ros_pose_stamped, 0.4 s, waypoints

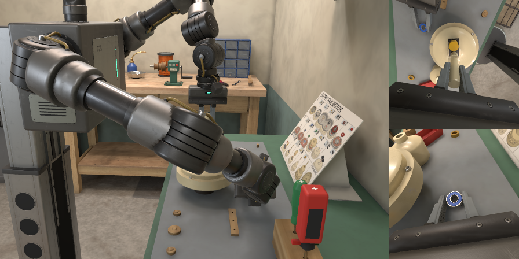R 566 -35 30, -3 82 -57, 100 4 0, 34. L 425 1 230, 0 0 -100, -99 -11 0, 18. Base. Camera 463 -956 539, -7 95 -32, 100 8 2
right_pose: {position: {x: 0.5660, y: -0.0347, z: 0.0302}, orientation: {x: -0.615, y: -0.639, z: -0.321, w: 0.334}}
right_gripper: {position: 0.0336}
left_pose: {position: {x: 0.4253, y: 0.0012, z: 0.2300}, orientation: {x: 0.745, y: -0.667, z: 0.000, w: 0.002}}
left_gripper: {position: 0.0183}
base: {forward: 0.0000, left: 0.0000, turn_left: 0.000}

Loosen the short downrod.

right_pose: {position: {x: 0.5661, y: -0.0339, z: 0.0312}, orientation: {x: -0.615, y: -0.639, z: -0.321, w: 0.334}}
right_gripper: {position: 0.0240}
left_pose: {position: {x: 0.4249, y: 0.0021, z: 0.2299}, orientation: {x: 0.966, y: -0.260, z: 0.000, w: 0.000}}
left_gripper: {position: 0.0093}
